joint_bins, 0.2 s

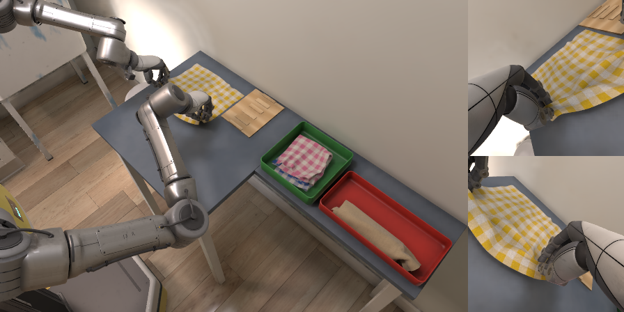R joints 53 24 -51 98 27 -83 54, 700 -11 47, 2 2 -100, 97 22 2, 0, tips 18 48 131, 25 62 134, 7 60 134, -11 59 131. L joints 85 60 -95 91 -117 45 -118, 701 210 48, 2 -1 -100, -100 8 -2, 0, tips 18 -47 132, 24 -62 134, 7 -64 135, -11 -61 131. Torso joints 628. Base. Camera 293 -709 968, 34 45 -83, 73 -68 -7

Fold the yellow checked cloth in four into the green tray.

129 128 129 129 129 127 128 0 128 128 128 128 128 128 128 128 128 128 127 128 129 129 128 129 129 129 128 0 128 128 128 128 128 128 128 128 128 128 128 128 128 128 128 128
